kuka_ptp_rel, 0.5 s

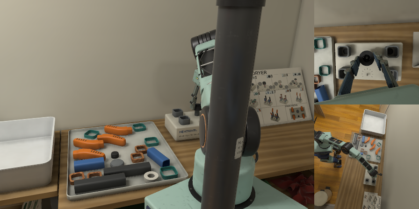R joints 33 66 -24 44 34 64 -51, 612 -456 136, 25 -2 -97, -6 -100 0, 50. Torso joints 418. Base. Camera -317 415 608, 77 -52 -35, -56 -83 1

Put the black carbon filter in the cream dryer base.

PTP_REL {A1 0.36, A2 2.63, A3 0.94, A4 0.25, A5 0.30, A6 -2.90, A7 -0.77}
GRIP(41.4)
